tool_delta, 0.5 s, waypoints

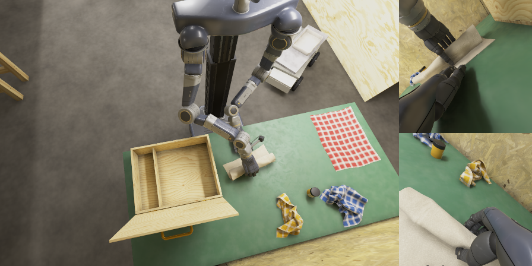R 286 1190 288, 9 100 4, 43 0 -90, 24, tips 15 27 124, 21 67 125, 4 65 125, -12 62 122, -28 63 109. L 232 1252 434, 14 95 -28, -34 31 89, 30, tips 55 -103 75, 27 -143 96, 4 -154 101, -18 -145 97, -40 -123 85. Base. Camera 2060, 0 92 39, 100 0 0

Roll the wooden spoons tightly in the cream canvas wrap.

R500500500500500500499t500502500i500499499m500500500r500499500l500500500 L500502504500500500499t500500500i500500500m500502502l500500500
